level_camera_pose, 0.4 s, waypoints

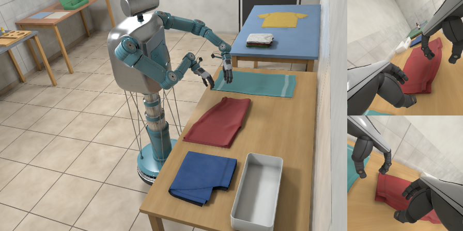R 101 1044 1743, 24 97 -4, 55 -17 -82, 43, tips 15 18 125, 21 76 125, 4 76 125. L 223 1042 1787, -10 98 -20, -20 17 96, 44, tips 15 -17 125, 21 -76 125, 4 -76 125. Base. Camera 1971, -8 58 81, 99 13 0
R525761686524597496555483418043t500500500i500500500m500500500 L556761697490598480480517596044t500500500i500500500m500500500 B500500500

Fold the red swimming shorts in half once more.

R525761686523597496555483418044m500501500 L556761697490598480480517596043 B507548445
